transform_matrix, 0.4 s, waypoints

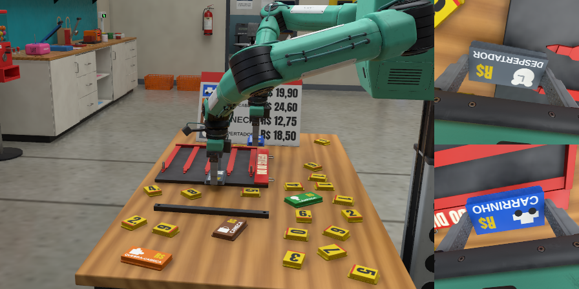R 457 -155 952, 1 -1 -100, 3 -100 1, 99. L 564 86 895, 0 0 -100, 3 -100 0, 99. Base. Camera 376 1486 1403, 13 -95 -28, -99 -14 1
right matrix: 0.999 0.034 0.005 0.457 0.034 -0.999 -0.007 -0.155 0.005 0.007 -1.000 0.952; gripper: 0.099
left matrix: 1.000 0.030 -0.001 0.564 0.030 -1.000 0.000 0.086 -0.001 0.000 -1.000 0.895; gripper: 0.099
base: 0.000 0.000 0.000

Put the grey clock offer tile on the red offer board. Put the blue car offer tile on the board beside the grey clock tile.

right matrix: 0.999 0.034 0.007 0.457 0.034 -0.999 -0.007 -0.155 0.007 0.008 -1.000 0.952; gripper: 0.089
left matrix: 1.000 0.030 0.000 0.564 0.030 -1.000 -0.001 0.070 0.000 0.001 -1.000 0.890; gripper: 0.110
